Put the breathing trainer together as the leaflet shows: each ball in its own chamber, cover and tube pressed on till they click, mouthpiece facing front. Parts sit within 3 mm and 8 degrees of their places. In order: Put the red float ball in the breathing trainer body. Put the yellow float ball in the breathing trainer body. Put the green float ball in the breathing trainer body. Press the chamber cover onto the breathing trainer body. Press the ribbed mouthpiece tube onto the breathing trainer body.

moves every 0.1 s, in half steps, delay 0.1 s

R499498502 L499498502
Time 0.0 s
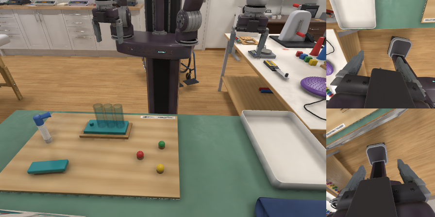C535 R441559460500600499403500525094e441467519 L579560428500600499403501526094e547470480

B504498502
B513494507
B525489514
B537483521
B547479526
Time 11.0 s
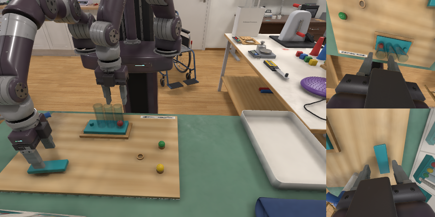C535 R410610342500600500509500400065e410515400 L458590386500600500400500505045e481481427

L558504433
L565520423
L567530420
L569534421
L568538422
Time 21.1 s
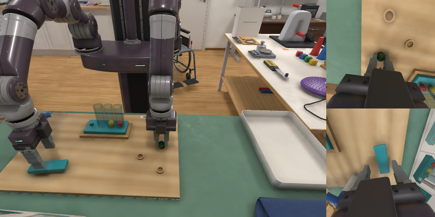C535 R410610342500600500509500400065e410515400 L498621365500600500400500505022e500504401

L501488503
L496474502
L481454504
L462438506
L440432511
L424434514502500501500
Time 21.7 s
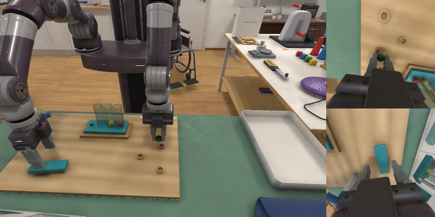C535 R410610342500600500509500400065e410515400 L496614365500600499400500505022e498498405

L414438518
L409442522
L408446523
L408450528
L407454532
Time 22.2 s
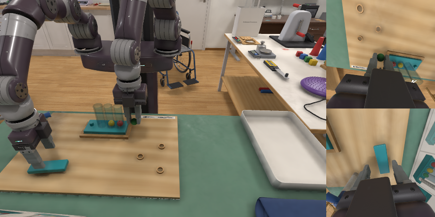C535 R410610342500600501509500400065e410515400 L475598369500600499400500505022e487489415

L407460537
L407466544
L410474549
L425484552500500500500
L442494548
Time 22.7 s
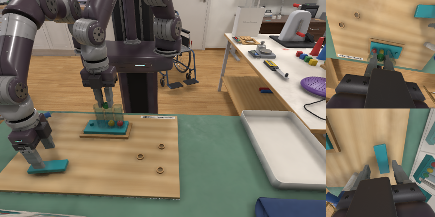C535 R410610342500600500509500400065e410515400 L449587380500600500400500505022e477485424

L460500539
L478502526
L490500515
hold
hold
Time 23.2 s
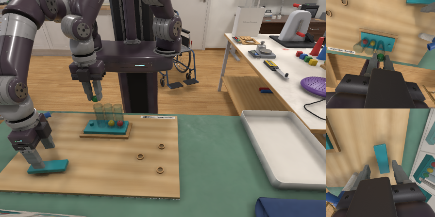C535 R410610342500600500509500400065e410515400 L439587388500600500400500505022e472485429

hold
hold
R501510498 L503508502
R499524494 L503514502
R497542493499498502500 L503520502
R498550496 L503520502
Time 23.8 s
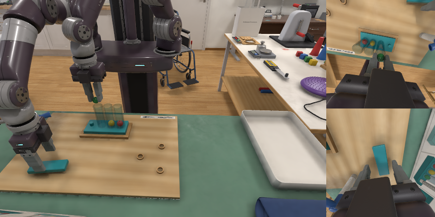C535 R409614341500600501509501400065e410517399 L439589388500600500400500505022e472485428

R501542498 L503518502
R502526501498500499500 L502514501
R502510501
hold
L501498503
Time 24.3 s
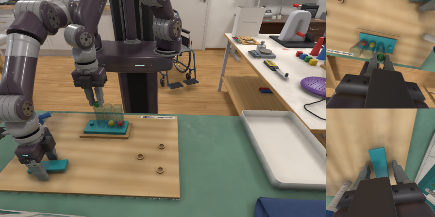C535 R409622341500600500510500400065e410524397 L439593388500600500400500505022e471487426

R501498503500500500460 L501500503500500500523
R501498503500500500460
R501498503500500500460 L502498501
R501498503500500500490
R501498503500500500490
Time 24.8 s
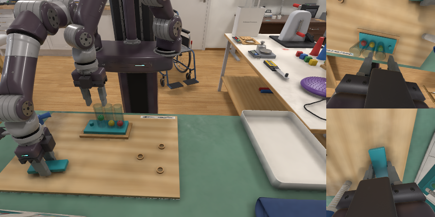C535 R409622341500600500510500400037e410524397 L439593388500600500400500505045e470487426

R502498501500500500490
hold
hold
hold
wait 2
R501486503 L503484502
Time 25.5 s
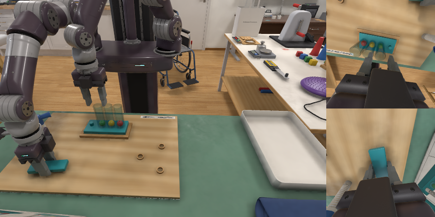C535 R409622341500600500510500400037e410524397 L439593388500600500400500505045e471487426

R504470505 L508470503
R516448515500502500500 L533454508
R532430531500506500500 L564446511
R549422546500506500500 L591448514
R561422557502508501500 L609456516
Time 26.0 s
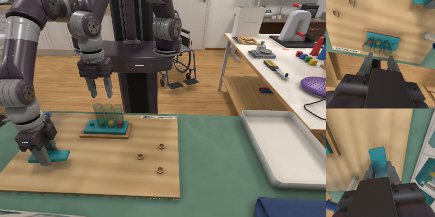C535 R413611345501600499507499400037e411515400 L448584389500600500400500505045e477481430

R566428563502508501500 L615464518
R570434565502508501500 L616468516
R570440568503508499500 L615472518501500498500
R571446570503506499500 L615474518
R573456572503506499500 L609478516501500498500
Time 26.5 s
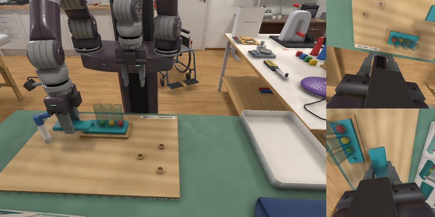C535 R429595359500600499501499400037e420496413 L475576392499600499400499505045e494472440

R570464568503506499500 L598482514
R560478558503506499500 L573488512
R546490547501504498500 L548494507
R533498534501502498500 L521498504
R521500523501502498500 L506498502
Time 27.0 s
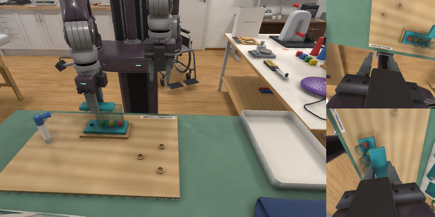C535 R446588375500600499496499400037e428487424 L497572395499600500400499505045e502469447

R512500515
R506500509
hold
hold
hold
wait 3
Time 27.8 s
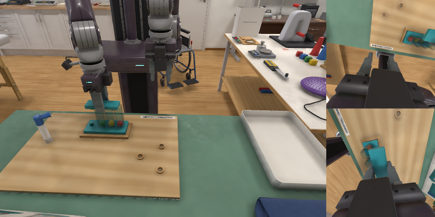C535 R448588378500600500495500400037e429486426 L497572395500600500400500505045e502469447

R500500514
R500502526
R499504538500498500500
R501504542
R501506534
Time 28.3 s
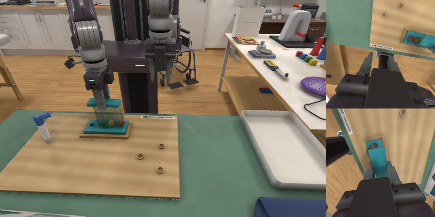C535 R449590383500600500496500400037e429485428 L498572395500600500400500505045e502469447

R500508522
R500510512
R498510506
R498510503
R499510502
